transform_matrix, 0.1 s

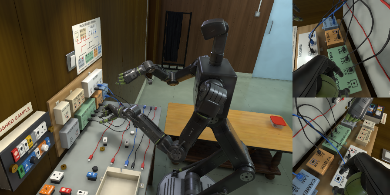R 583 -147 232, 87 -29 -41, 26 96 -13, 19, tips 15 23 124, 15 70 125, 7 43 74, -10 40 66, -21 39 60. L 603 148 121, 83 28 -48, -36 93 -7, 17, tips 15 -24 125, 15 -70 126, 6 -44 74, -10 -40 66, -21 -39 59. Base. Camera 215 1097 794, 13 -88 -46, -98 -17 5
right matrix: -0.427 0.258 0.866 0.583 -0.006 0.957 -0.288 -0.147 -0.904 -0.129 -0.408 0.232; gripper: 0.019; thumb: 0.015 0.023 0.124; index: 0.015 0.070 0.125; middle: 0.007 0.043 0.074; ring: -0.010 0.040 0.066; little: -0.021 0.039 0.060
left matrix: -0.429 -0.356 0.830 0.603 -0.225 0.932 0.283 0.148 -0.875 -0.066 -0.480 0.121; gripper: 0.017; thumb: 0.015 -0.024 0.125; index: 0.015 -0.070 0.126; middle: 0.006 -0.044 0.074; ring: -0.010 -0.040 0.066; little: -0.021 -0.039 0.059
base: 0.000 0.000 0.000

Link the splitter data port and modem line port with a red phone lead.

right matrix: -0.437 0.411 0.800 0.561 0.108 0.907 -0.407 -0.172 -0.893 -0.091 -0.441 0.211; middle: 0.007 0.044 0.074; little: -0.021 0.039 0.059
left matrix: -0.405 -0.499 0.766 0.601 -0.303 0.864 0.402 0.171 -0.862 -0.070 -0.501 0.116; thumb: 0.015 -0.025 0.125; index: 0.015 -0.069 0.126
base: 0.000 0.000 -0.001
